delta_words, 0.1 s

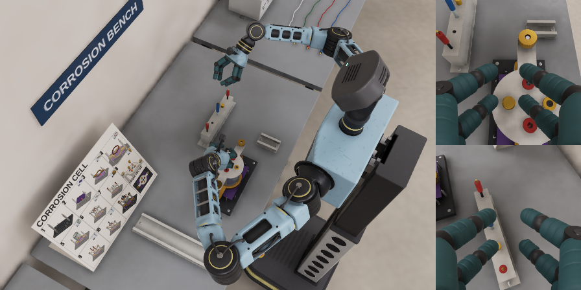R 48 1272 1023, -54 65 -53, -70 0 71, 22, tips 19 -19 131, 19 19 131, -19 19 131, -19 -19 131. L 55 1286 709, 32 71 63, 89 0 -45, 20, tips 19 18 131, 19 -18 131, -19 -19 131, -19 19 131. Base. Camera 2329, 2 87 50, 100 -3 0

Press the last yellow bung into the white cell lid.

R right 1 down 40 near 18 tipaway 2 ccw 4 tipright 2 close 1t500500500i500500500m500499499r500500500 L left 21 up 13 near 12 tipnear 5 ccw 1 tipleft 2 open 15t500512500i500487500m500488500r500511500 B500500500
